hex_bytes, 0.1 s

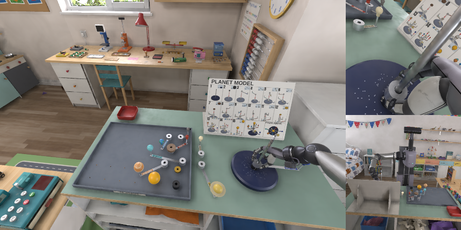R 359 577 356, -36 93 -12, -31 0 95, 23, tips 13 20 104, 20 56 105, 5 57 105, -8 34 54. Base. Head -8 41. Camera 1438, 0 65 76, 100 0 0

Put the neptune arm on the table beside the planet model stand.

836807773800800800E7380380F7FD7FF7F27FF8017F27FE800800800800800800800800
